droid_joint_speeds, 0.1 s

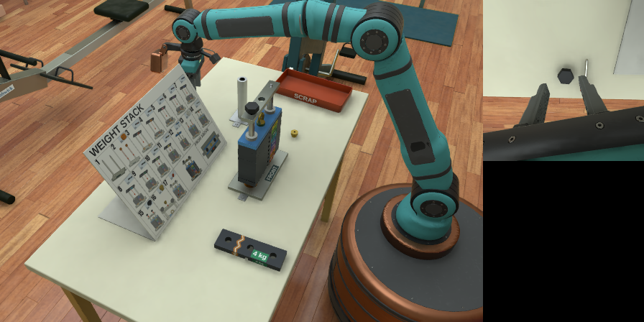R joints -44 26 77 0 77 -10, 668 588 100, 0 0 -100, -81 59 0, 45. Base. Camera -461 942 914, 64 -30 -71, -43 -90 0

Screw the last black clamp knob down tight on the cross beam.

[-0.01, 0.07, 0.07, 0.01, -0.14, -0.29, 0.59, 0.000, 0.000, 0.00]
